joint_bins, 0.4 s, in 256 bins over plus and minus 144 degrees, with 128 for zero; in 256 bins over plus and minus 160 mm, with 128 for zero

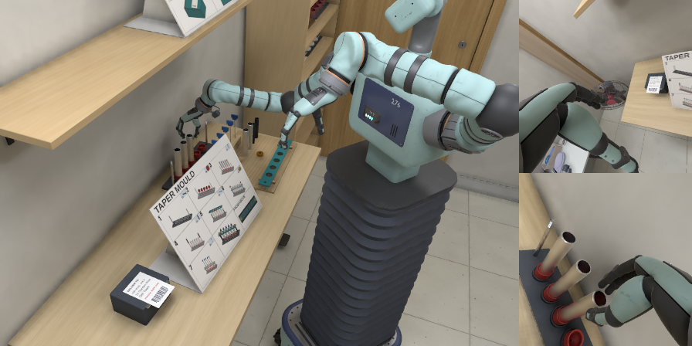R joints 5 39 24 87 56 -81 28, 420 -576 149, 2 1 -100, 91 -41 2, 32, tips 12 17 105, 18 62 106, 3 62 105. L joints 123 64 -86 108 122 -96 101, 440 113 551, 0 0 -100, -100 0 0, 81, tips 13 10 103, 18 -89 104, 3 -90 105. Torso joints 430. Base. Camera 949 743 1067, -43 -67 -61, -86 51 5

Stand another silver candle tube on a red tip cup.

122 129 132 138 134 122 132 105 128 128 128 128 128 128 128 128 128 128 128 128 128 128 128 128 255 128 128 128 128 128 128 128 128 128 128 128 128 128
